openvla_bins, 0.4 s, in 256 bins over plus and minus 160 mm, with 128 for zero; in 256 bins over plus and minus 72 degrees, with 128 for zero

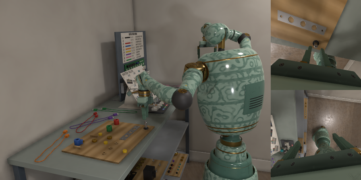R 550 -257 1808, 6 97 23, 100 -5 -6, 110. L 56 146 1310, 5 97 24, 36 -24 90, 28. Base. Camera 537, -6 -97 -23

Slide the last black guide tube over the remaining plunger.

128 128 128 128 128 128 255 129 155 135 128 127 128 65 128 128 128
